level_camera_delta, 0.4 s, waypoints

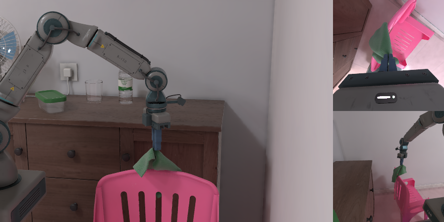R -30 563 1611, 1 100 0, 44 -1 -90, 3. Camera 1385, 0 27 96, 100 0 0

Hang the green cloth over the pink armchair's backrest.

R495545466500500500497
